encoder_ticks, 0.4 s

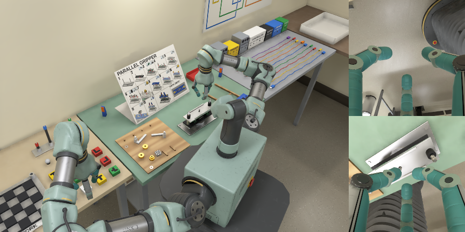R joints 118 84 -102 114 -128 130 -31, 351 -467 164, 0 1 -100, -97 -25 0, 20, tips 0 -18 147, 15 9 146, -16 9 146. L joints 140 61 -108 116 -105 131 -83, 353 320 299, 0 0 -100, 0 -100 0, 50, tips 0 33 147, 29 -16 147, -29 -17 146. Torso joints 282. Base. Camera -174 648 1130, 39 -63 -67, -84 -55 3
3391,3006,890,3342,597,3525,1696,20,0,-18,147,15,9,146,-16,9,146,3639,2746,822,3365,853,3536,1106,50,0,33,147,29,-16,147,-29,-17,146,282,0,0,2048

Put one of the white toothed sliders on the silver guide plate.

3307,2760,934,3349,722,3383,2075,20,0,-18,147,15,9,146,-15,8,146,3640,2747,822,3366,853,3536,1107,51,0,33,147,29,-16,147,-29,-17,146,282,0,0,2048
